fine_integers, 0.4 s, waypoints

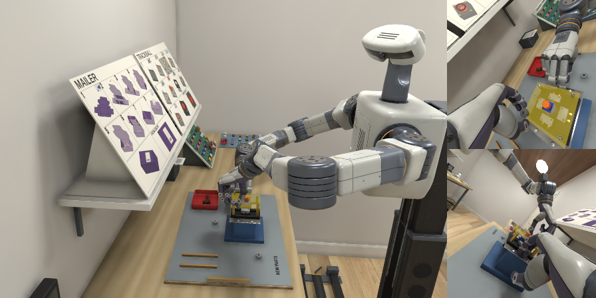R 469 -66 932, 0 59 -81, -1 81 59, 36, tips 15 21 125, 23 72 125, 6 72 125, -10 40 66, -21 39 60. L 507 61 992, 0 0 -100, -83 56 0, 23, tips 13 -28 124, 24 -67 125, 7 -67 125, -10 -40 66, -21 -39 59. Base. Camera 472 1117 1579, 6 -93 -36, -100 -8 2
46895,-6601,93247,-158,29784,9751,3601,1505,2086,12454,2344,7203,12498,629,7172,12472,-980,3983,6612,-2142,3875,5965,50728,6080,99223,14800,-27682,-39,2327,1260,-2841,12366,2380,-6652,12522,656,-6682,12539,-1005,-4036,6616,-2127,-3946,5928,0,0,0

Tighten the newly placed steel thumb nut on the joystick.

46933,-6861,92096,-99,29980,9440,2161,1484,2044,12456,2346,7193,12496,568,5731,12175,-981,3983,6617,-2121,3877,5976,50922,5947,99223,17650,-26039,49,2497,1481,-2648,12401,2389,-6641,12568,668,-6638,12545,-1008,-4038,6631,-2180,-3958,5917,-5,-16,-2
